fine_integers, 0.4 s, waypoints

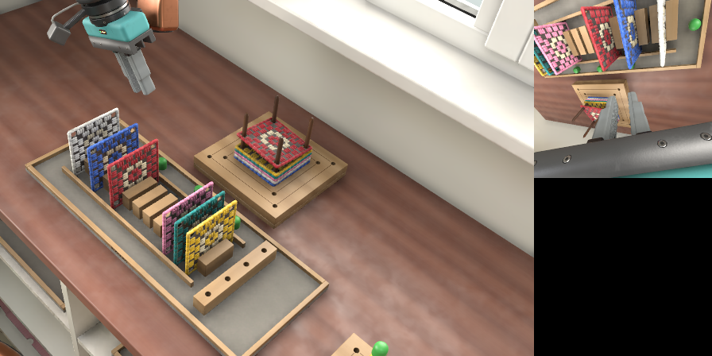R 577 -99 975, 10 -38 -92, 15 92 -37, 16. Camera -34 -667 1593, 64 33 -70, 55 -83 11
57678,-9896,97456,1959,29541,-5797,1623

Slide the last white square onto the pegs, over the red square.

49745,-3943,93247,2417,29814,-229,1623
